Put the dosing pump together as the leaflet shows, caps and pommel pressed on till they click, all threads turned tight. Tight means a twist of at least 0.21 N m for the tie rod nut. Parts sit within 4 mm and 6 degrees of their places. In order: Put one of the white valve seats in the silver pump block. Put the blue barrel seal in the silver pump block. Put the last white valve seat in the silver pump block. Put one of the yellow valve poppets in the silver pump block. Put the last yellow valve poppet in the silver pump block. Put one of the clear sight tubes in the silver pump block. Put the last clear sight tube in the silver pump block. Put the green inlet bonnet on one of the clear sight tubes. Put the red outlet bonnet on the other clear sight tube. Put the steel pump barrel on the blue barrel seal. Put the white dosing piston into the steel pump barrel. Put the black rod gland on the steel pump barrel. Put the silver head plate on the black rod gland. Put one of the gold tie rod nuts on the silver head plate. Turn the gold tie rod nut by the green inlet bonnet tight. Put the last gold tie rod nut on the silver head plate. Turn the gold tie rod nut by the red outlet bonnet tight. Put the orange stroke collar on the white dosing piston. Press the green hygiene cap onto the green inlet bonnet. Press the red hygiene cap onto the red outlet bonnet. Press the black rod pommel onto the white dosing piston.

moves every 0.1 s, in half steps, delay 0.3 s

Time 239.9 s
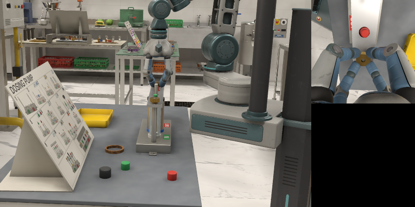C513 R506568625500600500447500585024t500479657i521500657m500522658r479500658e570471639

R500498503500614500500
R500498503500614500500
R500498503500614500500
R501498501501606501500
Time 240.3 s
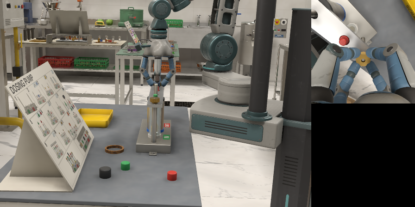C513 R506568625500600500527500596024t500479657i521500657m500522658r479500658e570472639

R501498501501566501500
R501498501500524500500
hold
hold
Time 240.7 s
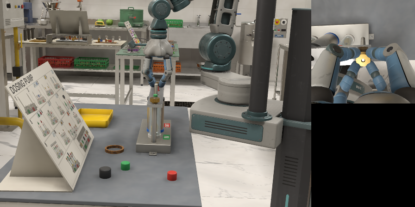C513 R506568625500600500582500557024t500479657i521500657m500522658r478500658e570472639

Rt500509496i486501493m500485493r514501494
Rt500503499i495500498m500495498r505500498
Rt500499500i501500500m500501500r499500500
Rt500497500i503500500m500503500r497500500
Rt500495500i505500500m500505500r495500500
Rt500494499i507500499m500506499r494500499
Ri505500500m500504500
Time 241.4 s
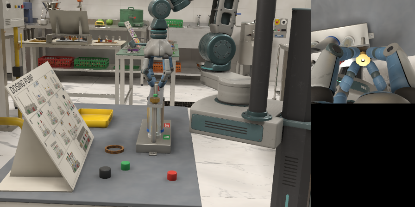C513 R506568625500600500583500555028t500477658i523500658m500524658r476500658e570472639

Ri502500500r498500500
R500500500500492500500
R500500500500454500500
R500500500500412500500t500501500
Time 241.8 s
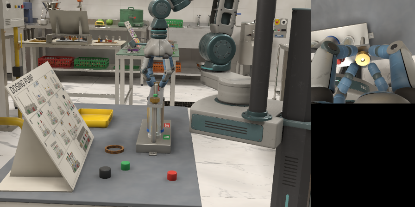C513 R506568625500600500583500555038t500471657i529500657m500528658r471500657e570472639

R500500500500392500500
R500500500500388500500
R500500500500388500500
R500500500500388500500
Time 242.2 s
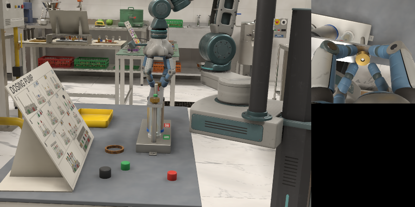C513 R506568625500600500543500590038t500472657i528500657m500529658r471500658e570472639

R500500500499386499500
R500500500500386497500
R499500501500388500500
R500498500500388500500
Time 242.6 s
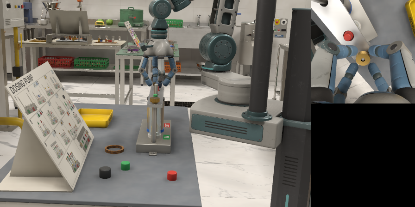C513 R507568625500600500462500593038t500472657i528500657m500529658r471500658e570472639

R500498500500388500500
R500500500500388500500
R500500500500388500500
R500500500500388500500
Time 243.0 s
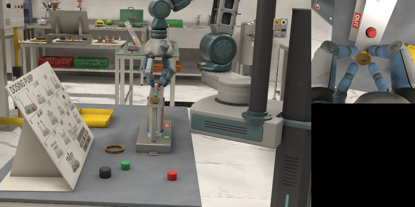C513 R506568625500600500406500534038t500472657i528500657m500529658r471500658e570472639

R500500500500388500500
R500500500501388499500
R500500500501386499500
R500500500500386500500
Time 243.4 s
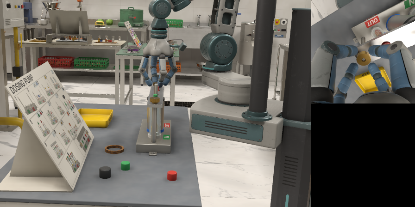C513 R506568625500600500407500463038t500472657i528500657m500529658r471500658e570472639

R500500500500388500500
R500500500500388500500
R500500500500388500500
R500500500500388500500
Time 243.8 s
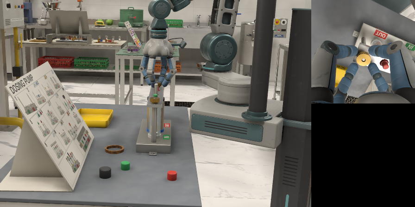C513 R506568625500600500475500403038t500472657i528500657m500529658r471500658e570472639

R500500500500388500500
R500500500500388500500
R500500500500388500500
R500500500500394500500
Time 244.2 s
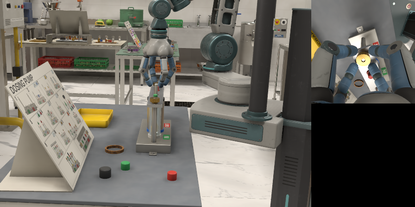C513 R506568625500600500555500416038t500472657i528500657m500529658r471500658e570471639

R500500500500432500500
R500502500
hold
hold
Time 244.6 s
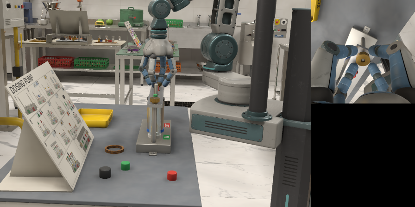C513 R506568625500600500596500472038t500472657i528500657m500529658r471500658e570471639

hold
Rt500504500i495500500m500494499r506500499
hold
Rt500504500m500494500r506500500
Rt500504500i495500500m500496500r505500500
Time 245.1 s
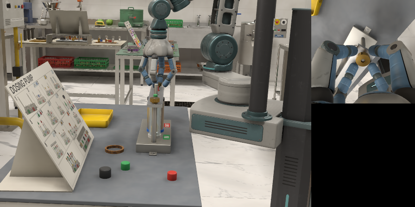C513 R506568625500600500596500473038t500472657i528500657m500529658r471500658e570471639

Rt500504500i495500500m500501500r499500500
Rt500502500i495500500
Rt500502499i496500498m500494498r507500498
Rt500506497i490500495m500487495r515500494
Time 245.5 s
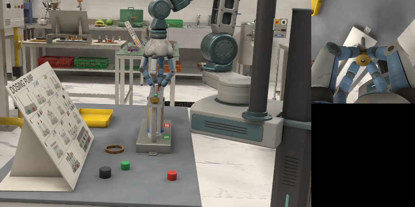C513 R506568625500600500596500473028t500477658i522500658m500524658r476500658e570471639

Rr513500495
Rt500507497i489500494m500488495r513500494
R500500500500524500500t500507497i488500494m500487495r514500494
R500500500501568501500
R500498500501602501500i487500494m500487494
R500498500500612500500t500509496i486500493m500485493r516500493
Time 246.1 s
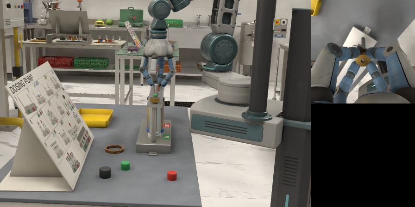C513 R506568625500600500596500471025t500478657i521500657m500522657r477500658e570471639

R500500500500612500500t500510495i484500492m500483492r518500491
R500500500500612500500i483500491m500482491r519499491
R500498500500614500500r519499491
R499498501500614500500i483499491r519499491e494494503
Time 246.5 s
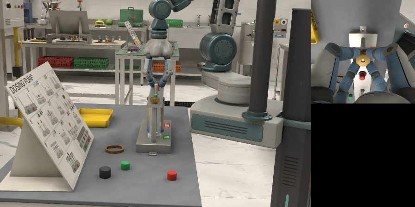C513 R506568625500600500552500415025t500479657i521500657m500522657r477500658e570472639

R499498501500612500500
R499498501500612500500
R499498501500614500500
R499498501500614500500
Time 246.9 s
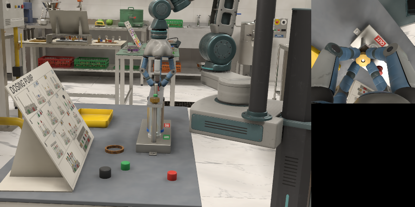C513 R507568625500600500472500404024t500479656i521500657m500522657r478500657e569471639

R499498501500614500500
R499498501500612500500i483499491m501482491r518499491
R500498503500612500500
R500498503500614500500i483499491m501482491r518499491
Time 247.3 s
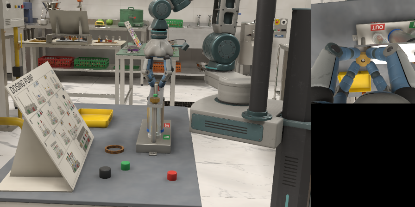C513 R507569625500600500410500456024t500479656i521500657m500522657r478500657e569471639

R500498503500614500500i483499491m501482491r518499491
R500498503501614501500i483499491m502482491r518499491
R500498503501614501500i483499491m502482491r518498491
R500498503500612500500i483498491m502483491r518498491
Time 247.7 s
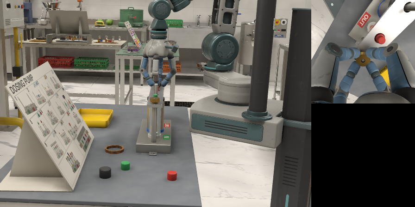C513 R506569625500600500407500537024t500479656i521500657m500522657r478500657e569471639

R500498503500612500500i483498491m502483491r518498491
R500498503500614500500i483498491m502483491r518498491
R501498501500614500500i483498491m502483492r518498491
R501498501501612501500i483498492m502483492r518498491
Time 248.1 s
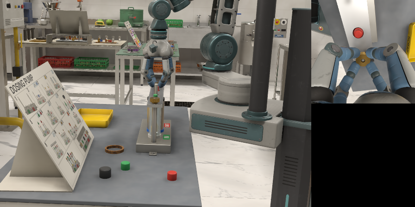C513 R506569625500600501465500594024t500478656i521500657m500522657r478500657e569471639

R501498501501612501500i483498492m502483492r518498491
R501498501501614501500i483498492m502483492r518498491
R501498501500588500500i483498491m502483491r518498491
R501498501500544500500i483498491m502483491r518498491
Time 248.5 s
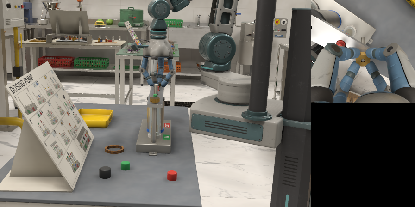C513 R506569625501600501537499593024t500478656i521500657m500522657r478500657e569471639

Ri483498491m502483492r518497491
Ri483498491m503483492r518497491
Ri483497491m503483492r518497491
Rt500505498i491499496m501491496r509499496
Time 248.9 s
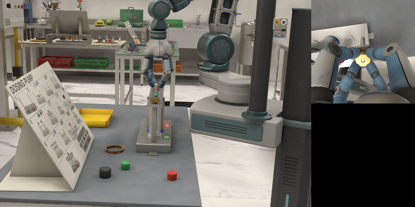C513 R506569625500600500584499555024t500478656i521500657m500522657r478500657e569472638

Rt500499500i501500500m500500499r501500500
Rt500498500i502500500m500502500r498500500
Rt500496500i504500500m500504500r496500500
Ri504500500m500504500
R500498500i503500500
Rt500499500i503500500m500502500r497500500
Rt500499500m500502500
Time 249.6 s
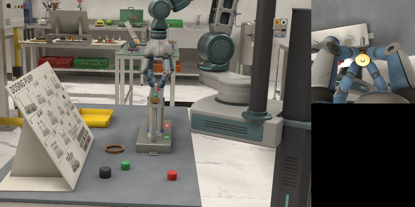C513 R506568625500600501584499555031t500475657i524500657m500524657r475500658e570472638

R500500500500474500500t500498500i502500500
R500500500500430500500
R500500500500400500500
R500500500500390500500
